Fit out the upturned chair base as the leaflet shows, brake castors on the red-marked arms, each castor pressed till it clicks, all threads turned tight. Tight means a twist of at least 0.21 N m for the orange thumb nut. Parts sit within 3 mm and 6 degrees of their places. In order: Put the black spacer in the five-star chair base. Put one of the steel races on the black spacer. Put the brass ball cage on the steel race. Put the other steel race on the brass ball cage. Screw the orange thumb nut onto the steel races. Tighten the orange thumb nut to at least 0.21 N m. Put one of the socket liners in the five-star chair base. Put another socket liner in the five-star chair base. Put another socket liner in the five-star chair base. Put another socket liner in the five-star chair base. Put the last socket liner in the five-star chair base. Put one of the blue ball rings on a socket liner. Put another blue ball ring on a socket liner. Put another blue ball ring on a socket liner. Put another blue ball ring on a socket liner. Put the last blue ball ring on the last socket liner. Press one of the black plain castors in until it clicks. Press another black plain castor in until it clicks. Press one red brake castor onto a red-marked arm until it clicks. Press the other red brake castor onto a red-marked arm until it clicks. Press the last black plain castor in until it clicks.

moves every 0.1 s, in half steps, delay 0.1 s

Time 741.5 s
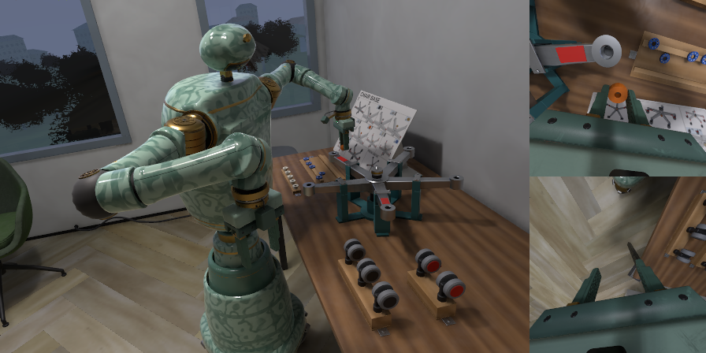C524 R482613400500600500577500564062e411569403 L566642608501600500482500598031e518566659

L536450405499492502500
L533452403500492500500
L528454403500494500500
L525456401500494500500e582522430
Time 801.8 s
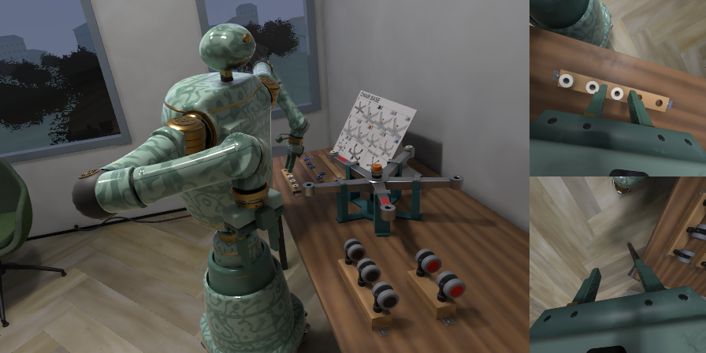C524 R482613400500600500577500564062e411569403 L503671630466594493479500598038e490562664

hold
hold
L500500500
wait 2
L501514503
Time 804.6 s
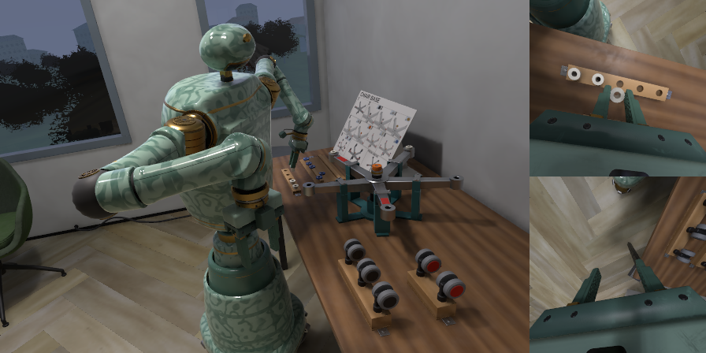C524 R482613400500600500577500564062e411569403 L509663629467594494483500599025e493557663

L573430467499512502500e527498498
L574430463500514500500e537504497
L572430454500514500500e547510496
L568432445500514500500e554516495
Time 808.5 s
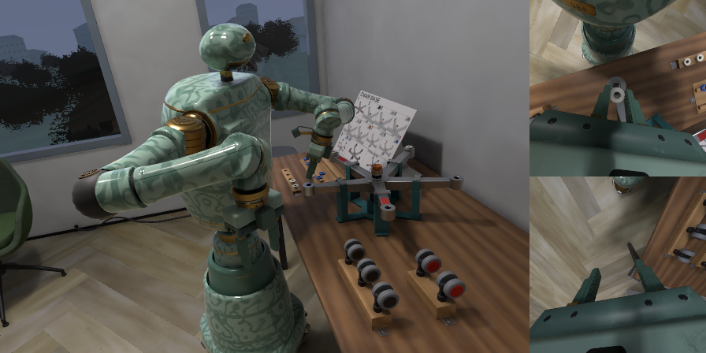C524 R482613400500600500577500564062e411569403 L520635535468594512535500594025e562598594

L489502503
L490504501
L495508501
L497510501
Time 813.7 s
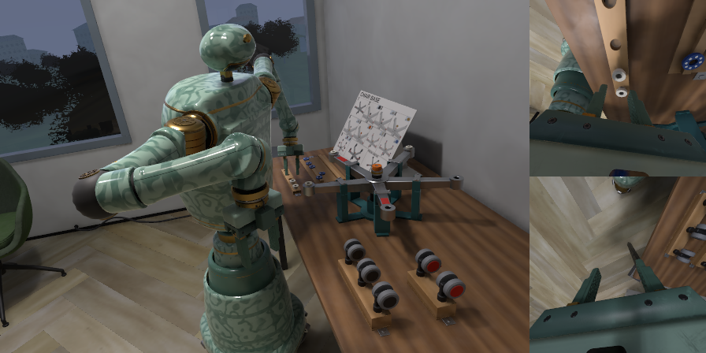C524 R482613400500600500577500564062e411570403 L507670616494593463598500483038e491555663

L499500502500500500500
hold
hold
hold
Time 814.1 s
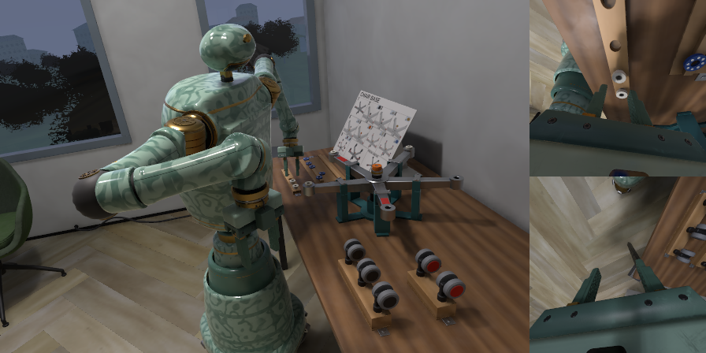C524 R482613400500600500577500564062e411570403 L507671616493593463598500482038e492555663

L498514503
L499528506
L500534504
L499528502
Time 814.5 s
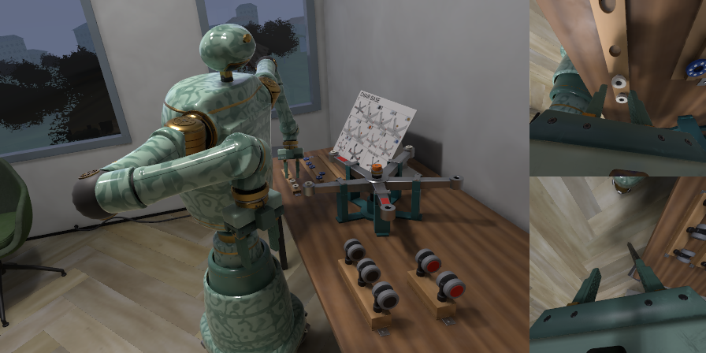C524 R482613400500600500577500564062e411570403 L507676617493593463598500482038e495559663

L499516502e523512500
L499508502e519504500
Le510500499
L500500500
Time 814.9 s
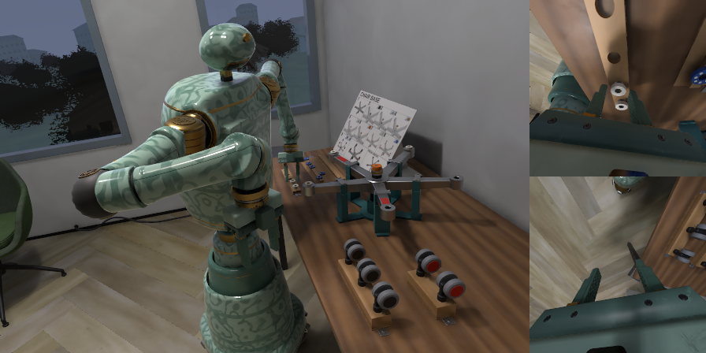C524 R482613400500600500577500564062e411569403 L507678617493593463598500482038e499560663

hold
L500498500500500500462
hold
hold
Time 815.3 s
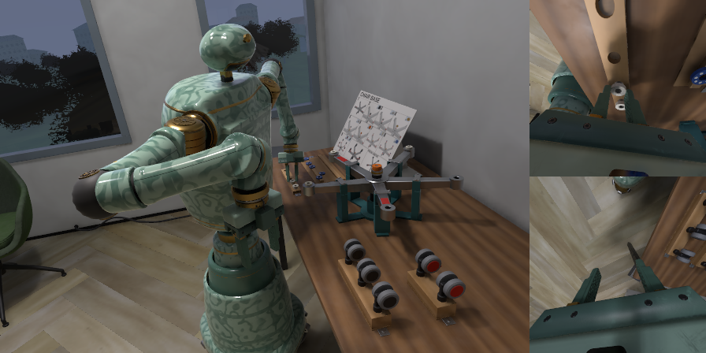C524 R482613400500600500577500564062e411570403 L507678617493593463598500482025e499560663

hold
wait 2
L500482500
L500464500
L502452501
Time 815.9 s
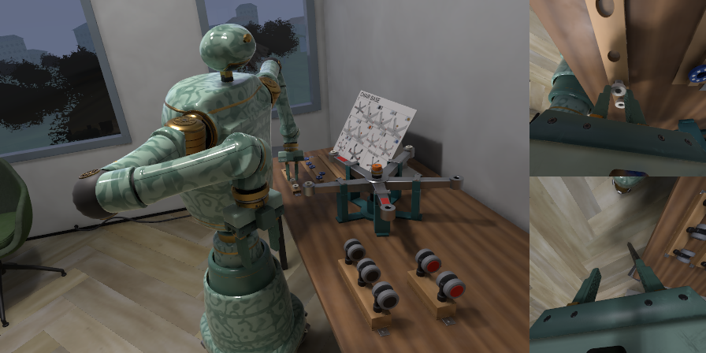C524 R482613400500600500577500564062e411570403 L507676617493593463598500482025e498559663

L508448502
L525440506e461456491
L544432508e458458489
L560424508e465462488
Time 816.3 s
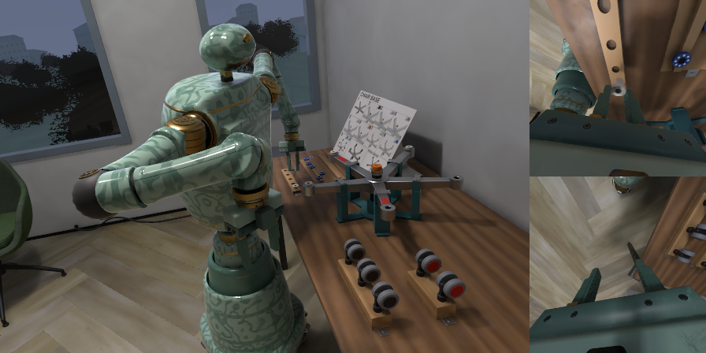C524 R482613400500600500577500564062e411569403 L511664618493593463598500482025e491550662

L572420508e477468488
L577420504e489476491
L581422497e502484492
L584426488e516490496
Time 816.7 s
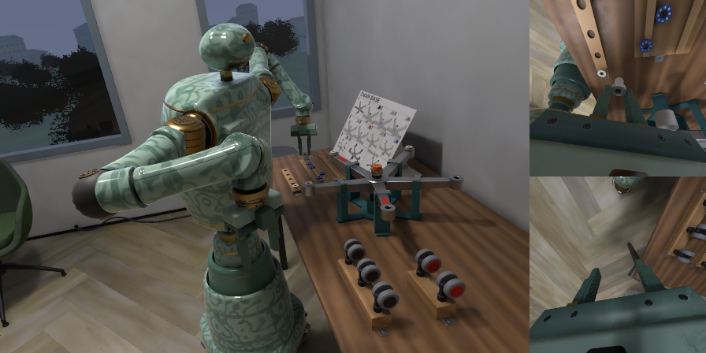C524 R482613400500600500577500564062e411569403 L526647619493593463598500482025e486542659

L585430474
L583438459
L581446443500500500500
L573458425
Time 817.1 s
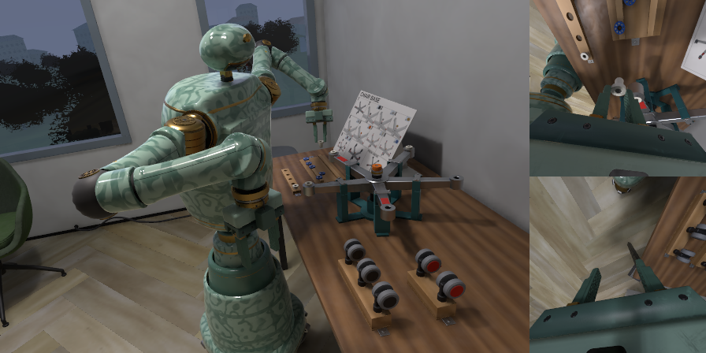C524 R482613400500600500577500564062e411569403 L543634613493593463598500482025e492541659

L566468414
L558476407
L553482401
L547486398
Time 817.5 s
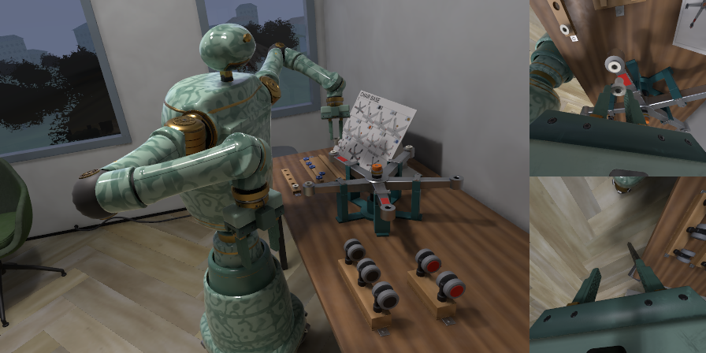C524 R482613400500600500577500564062e411569403 L557627592493593464598501481025e513549658

L544488396
L540488395
L536490393498498499500e591658454
L534492392e593644427
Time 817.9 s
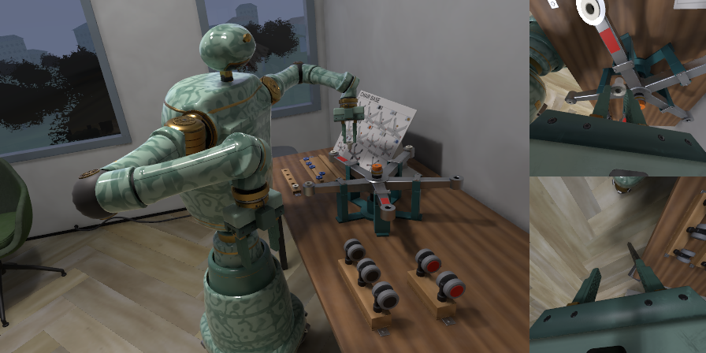C524 R482613400500600500577500564062e411569403 L565625570492593463598501482025e532576652

L534490390e591610407
L528490388e585578397
L523490388
L518492389
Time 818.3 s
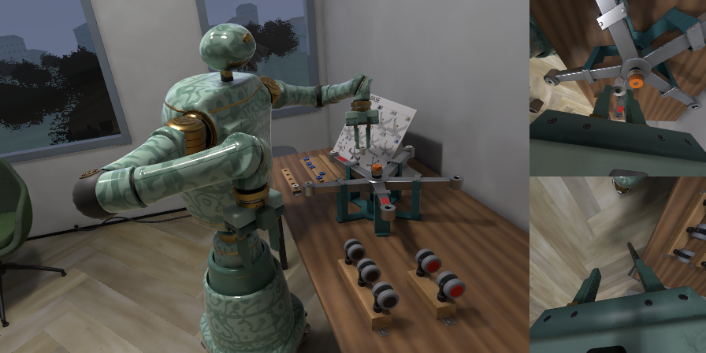C524 R482613400500600500577500564062e411569403 L571623549492593463598501482025e546591636

L518492389
L511494388
L507496388
L501498389e528512395
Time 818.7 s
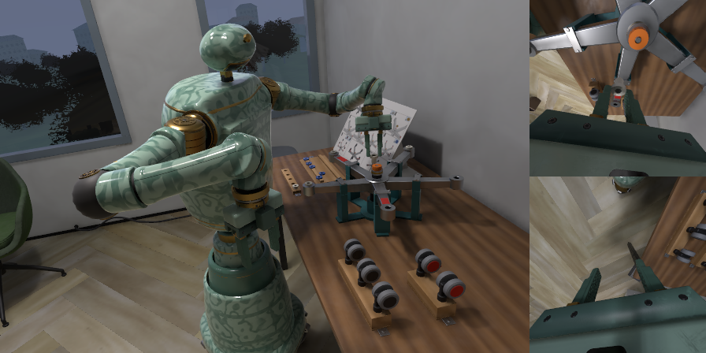C524 R482613400500600500577500564062e411570403 L574622523493593464598501482025e560597607

L499498390e519510395
L495502387
L493506388
L489514393
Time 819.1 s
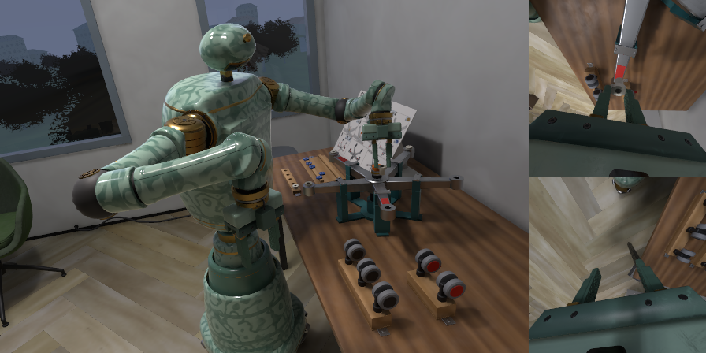C524 R482613400500600500577500564062e411569403 L573622502493593464598501481025e562597590

L489522402
L490536427
L493546454
L496544479
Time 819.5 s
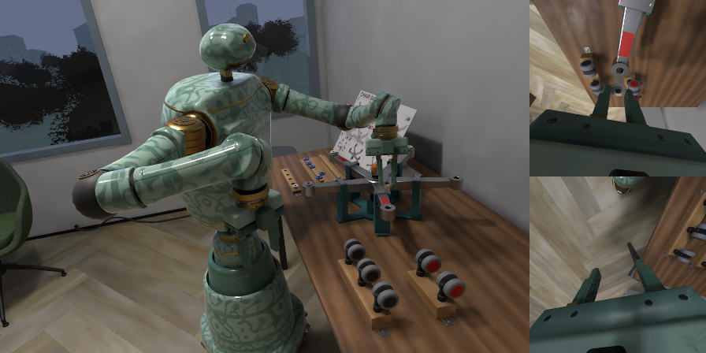C524 R482613399500600500577500564062e411569403 L571627483493593464598500482025e561598571

L499536495
L501524503
hold
hold
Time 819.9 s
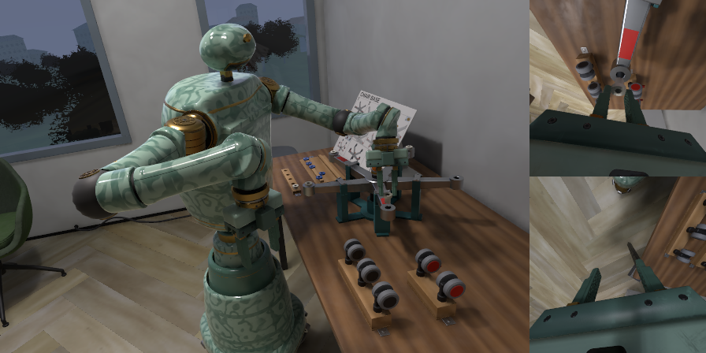C524 R482613400500600500577500564062e411569403 L570634482493593463598500482025e558603569

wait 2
L500500500
L500502500
L500504500e494510499
L500508500
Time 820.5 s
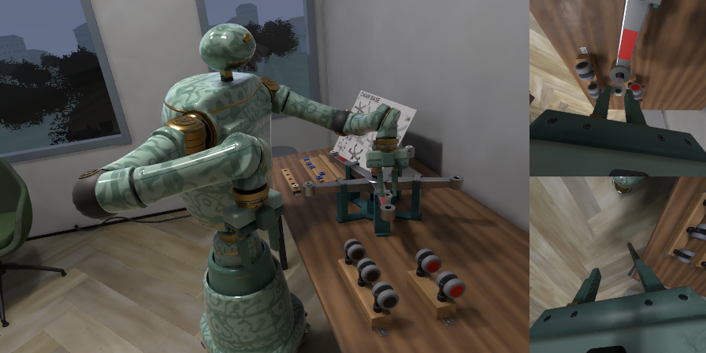C524 R482613399500600500577500564062e411569403 L571634482493593463598500482025e558603569

L500510500
L498512499
L498512499
L500510500
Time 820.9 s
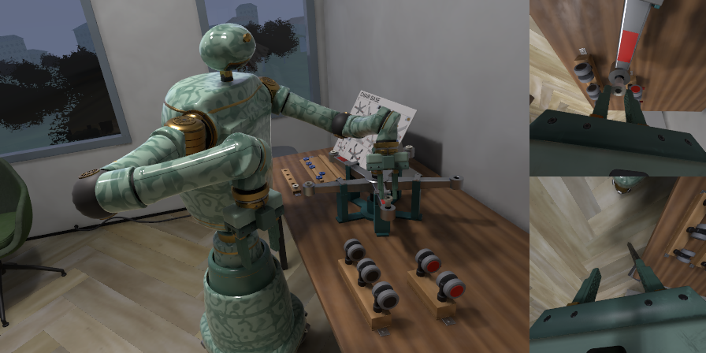C524 R482613400500600500577500564062e411569403 L571637482493593463598500482025e557605569

L500510500
L499512502
L499512502
L500510500
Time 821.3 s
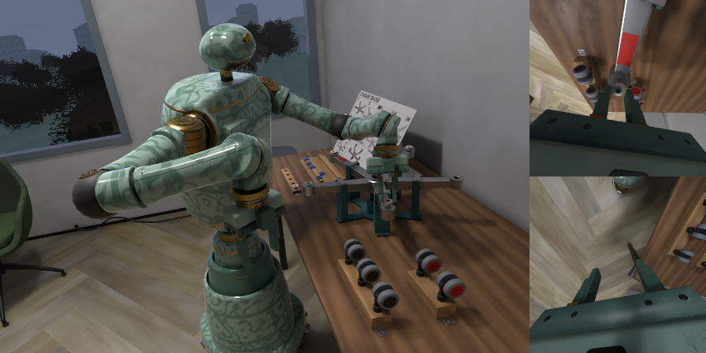C524 R482613400500600500577500564062e411569403 L571639482493593463598500482025e557606569

L500510500
L499510502
L499510502
L499510502
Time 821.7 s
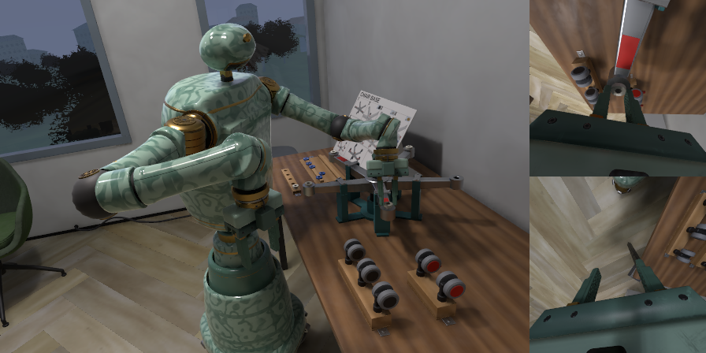C524 R482613399500600500577500564062e411569403 L571641482493593463598500482025e556607569

L500508500
hold
hold
hold
L500500500500498500513
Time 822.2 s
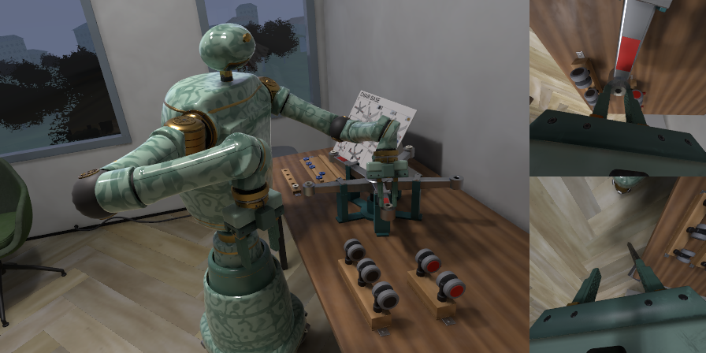C524 R482613400500600500577500564062e411569403 L571643482493593463598500482025e555608569

hold
hold
hold
L499490502
L501474503
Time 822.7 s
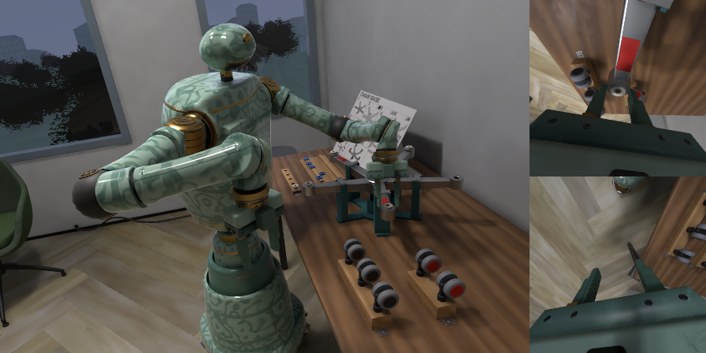C524 R482613400500600500577500564062e411569403 L571643482493593463598500482038e555608569

L501460517498502499500
L506454541
L510458569497502501500
L513468592
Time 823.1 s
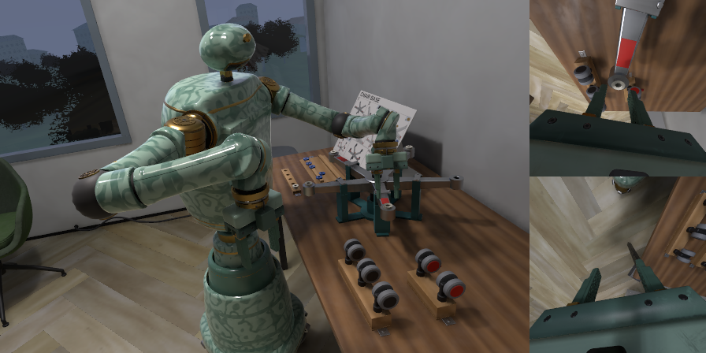C524 R482613399500600500577500564062e411569403 L571636485494593463598499482038e558605573

L511480607499502502500
L507488612499504502500
L502492613499504502500e486502606
L499496614499502502500
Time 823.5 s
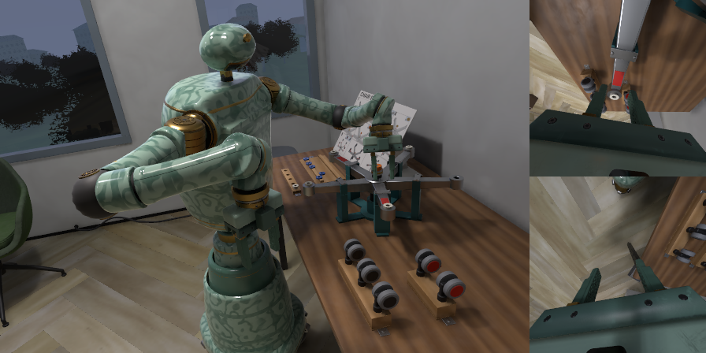C524 R482613400500600500577500564062e411569403 L574631509493592461598499480038e559604599

L495498614499502502500
L490500613499504502500
L483500614499504502500
L481500612499504502500
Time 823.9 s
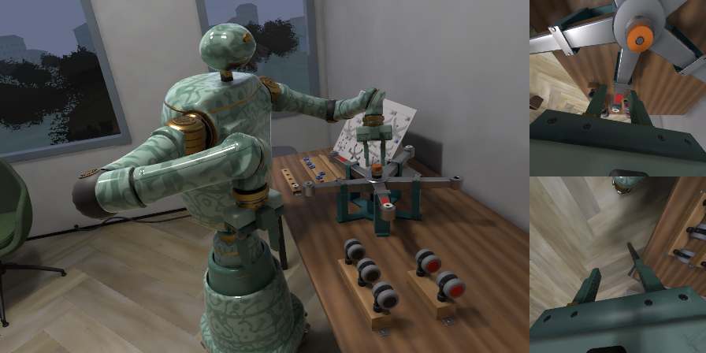C524 R482613400500600500577500564062e411569403 L573630529492591460598499479038e554602616

L477500612
L475502611499502502500
L472502612497502501500
L470500612496504502500
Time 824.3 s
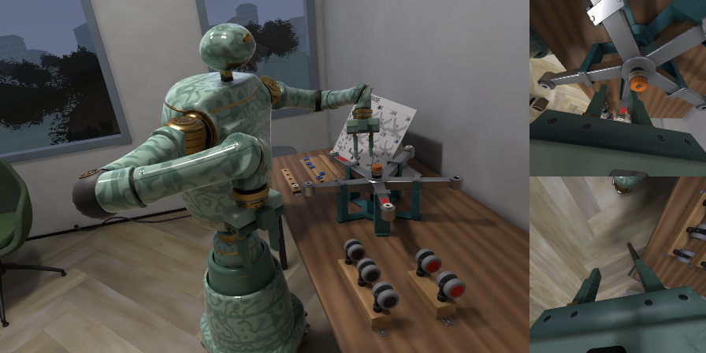C524 R482613400500600500577500564062e411569403 L569630555491590458597499477038e538590644

L466498610498504503500
L468498607499504502500
L469498605499504502500
L468498607
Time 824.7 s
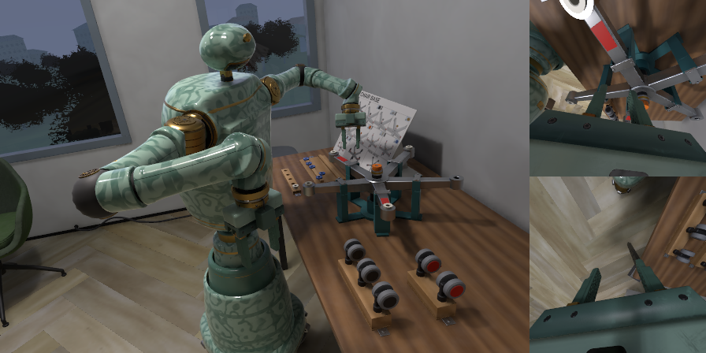C524 R482613400500600500577500564062e411569403 L563630575489589457597500475038e527564655

L464500607497502501500
L455508606
L443518594497502501500
L431530580499504502500
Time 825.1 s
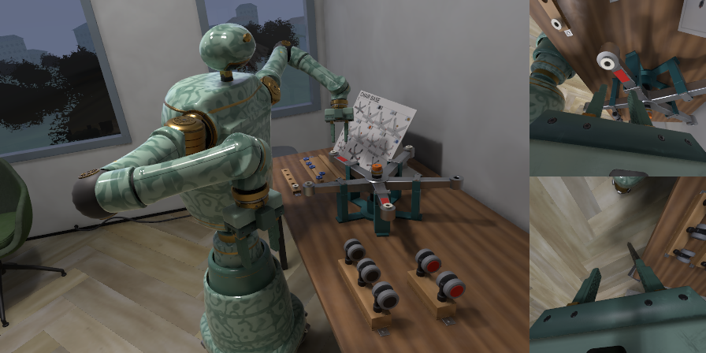C524 R482613400500600500577500564062e411569403 L556630597488589455597500474038e512543656

L420544559499504502500
L414554535499504502500
L411562512
L410566498499504502500
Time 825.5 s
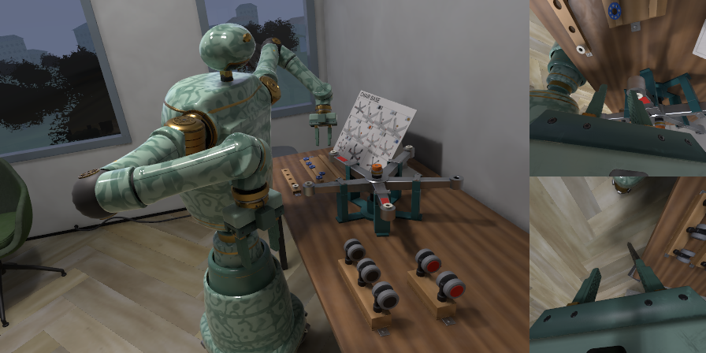C524 R482613400500600500577500564062e411569403 L541639610487588454596499472038e501540657

L412568487
L415568479499502502500
L419568475499502502500
L428564476497502501500
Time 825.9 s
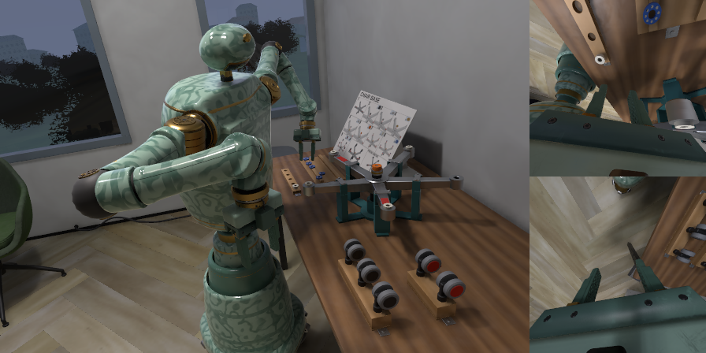C524 R482613400500600500577500564062e411569403 L522653608486587453596500471038e501544659

L442556479
L458546484
L476538490
L490532497
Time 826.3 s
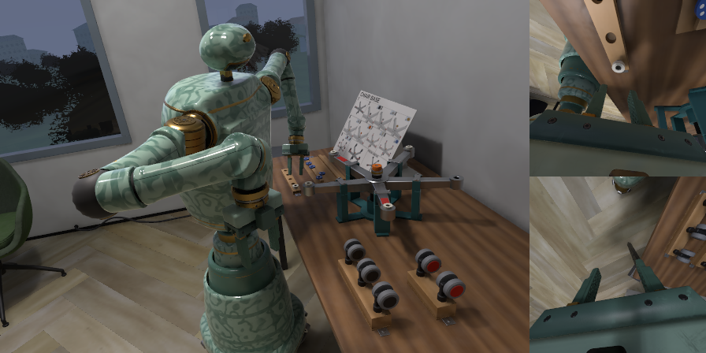C524 R482613400500600500577500564062e411569403 L510665604485586452595500470038e510552660

L497524501
L499512502
L501504503
L502500501500502500500
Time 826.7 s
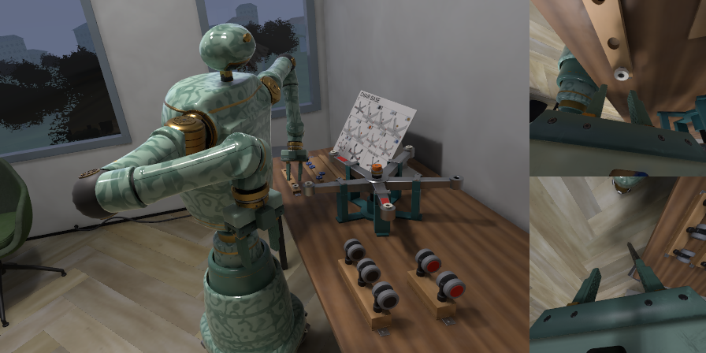C524 R482613400500600500577500564062e411569403 L508671603485586452595500470038e514557659

hold
hold
L499500502
hold
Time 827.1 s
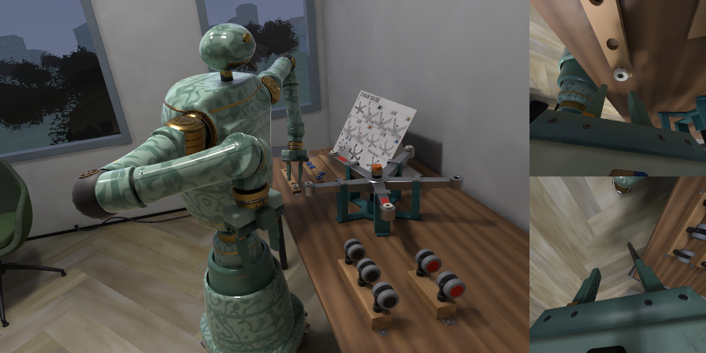C524 R482613400500600500577500564062e411569403 L508671603485586452595500469038e514557659

hold
L502514504
L503528507
L503532507
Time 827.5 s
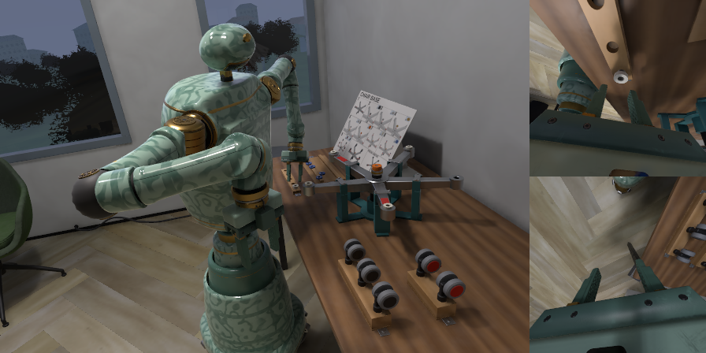C524 R482613400500600500577500564062e411569403 L509674604485586452595500469038e514560660

L502526504
L499516502
hold
L499502502
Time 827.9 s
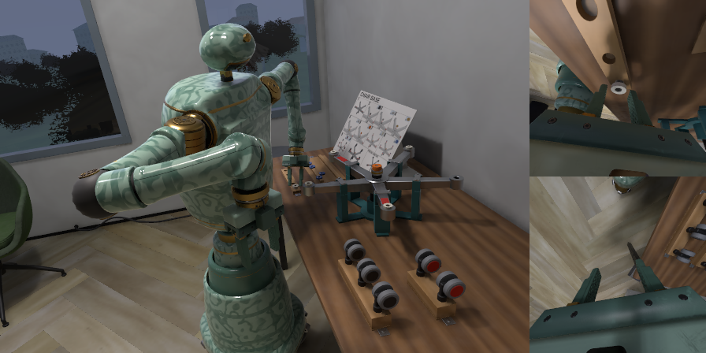C524 R482613400500600500577500564062e411569403 L509678604484586452595500469038e516564660

hold
L502500501500498500462
hold
L500500500500500500500
hold
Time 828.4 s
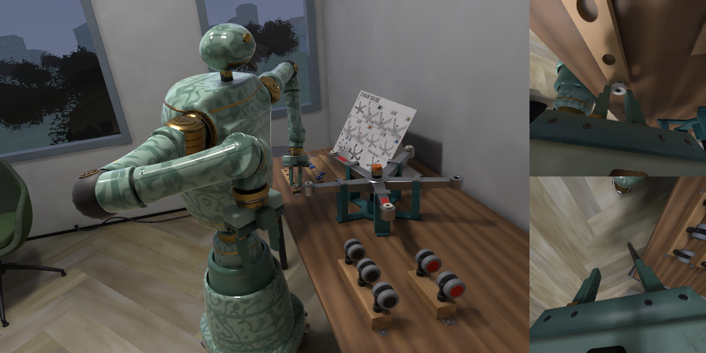C524 R482613400500600500577500564062e411569403 L509678605485586452595500470025e515564660

hold
hold
L500482500
L500462500
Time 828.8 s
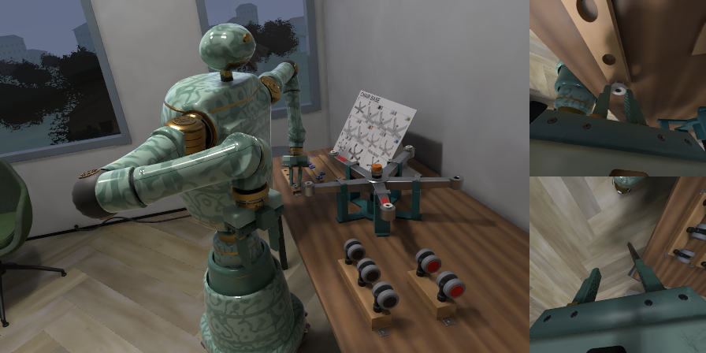C524 R482613400500600500577500564062e411569403 L509678604485586452595500469025e516564660

L503444502500498500500
L513436505500494500500
L537430513500490500500
L559426519499486502500
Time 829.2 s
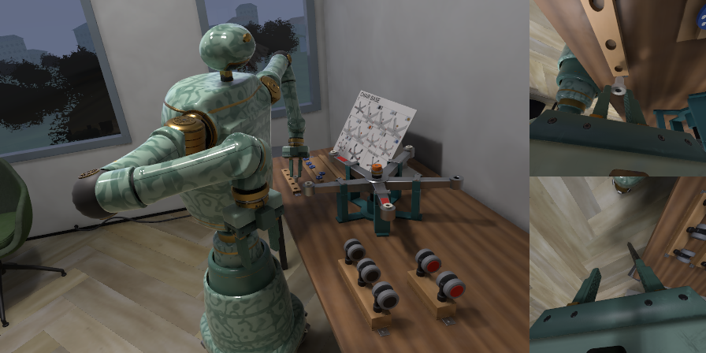C524 R482613400500600500577500564062e411569403 L511666606486587452596500472025e510554660

L576424520499484502500
L587426522498482499500
L593430521498482499500
L596432518498482499500e493480491
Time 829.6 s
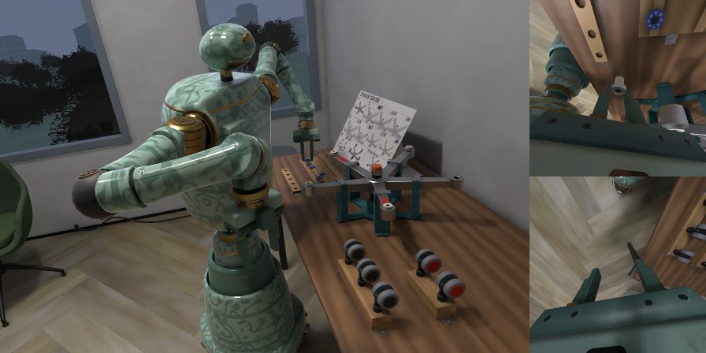C524 R482613400500600500577500564062e411569403 L527650610492587451599500484025e499543659

L599436513498482499500
L603440508498482499500
L605446496498482499500
L606450482500482500500
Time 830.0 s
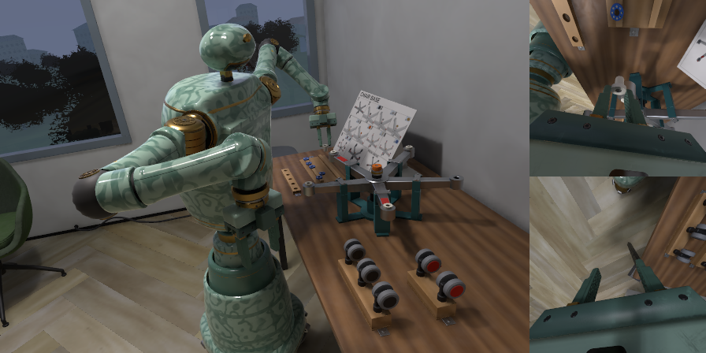C524 R482613400500600500577500564062e411569403 L548637612498587450600500496025e499540658

L605460465500482500500
L602466451498482499500
L595476438498482499500
L592482429499480497500e570534488
